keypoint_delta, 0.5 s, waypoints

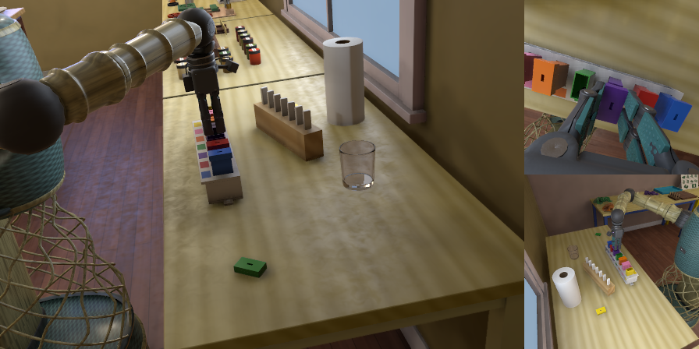R -168 464 1223, 2 100 5, 16 5 -99, 30. Camera 604, -5 45 89, 99 11 0

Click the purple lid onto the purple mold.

R497517490508495508505500528
